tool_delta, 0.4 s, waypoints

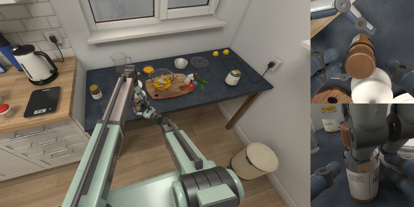R -120 781 607, -73 17 66, 67 0 74, 55, tips 0 -36 145, 12 36 146, -12 36 146. L -126 731 612, 3 100 -2, -91 3 40, 58, tips 0 38 145, 12 -38 147, -12 -37 147. Camera 830, 0 78 62, 100 0 0

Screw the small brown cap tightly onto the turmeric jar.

R507501487500500500499t500499500i500500500m500499500 L500500485500500500499t500501500i500501500m500500500
